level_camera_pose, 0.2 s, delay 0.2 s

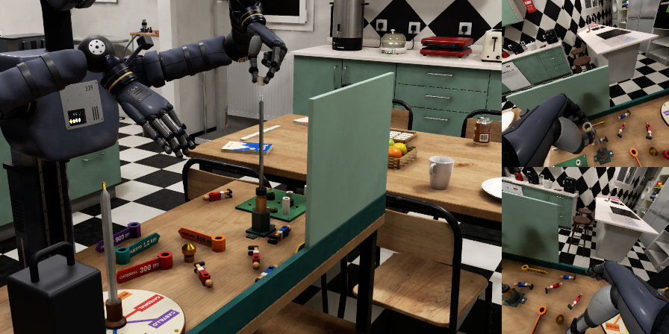R -164 309 1154, 29 92 28, 70 0 -72, 96, tips 15 -12 123, 21 106 124, 4 106 125, -13 107 122, -28 104 102. L 24 215 1367, -19 92 -34, -87 0 50, 6, tips 15 -32 124, 16 -61 125, 7 -45 62, -10 -43 56, -22 -42 51. Base. Camera 600, 0 30 95, 100 0 0
R459577539529592528570500428096t500500500i500500500m500500500r500500500l500500500 L506554592481592466413500550006t500500500i500500500m500500500r500500500l500500500 B500500500

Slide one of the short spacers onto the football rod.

L506556589481592466413500550000t502486496i502514495
